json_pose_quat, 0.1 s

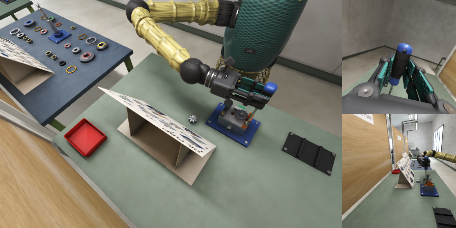R 738 67 265, 7 100 -4, 100 -7 1, 32. Base. Camera 1113 -21 674, -44 -29 -85, -43 90 -8
{"arm": {"position": [0.738, 0.067, 0.265], "rotation": [0.471, -0.523, -0.494, -0.511], "gripper": 0.032}, "base": [0.000, 0.000, 0.000]}

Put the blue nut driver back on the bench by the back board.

{"arm": {"position": [0.738, 0.066, 0.277], "rotation": [0.471, -0.523, -0.493, -0.511], "gripper": 0.022}}
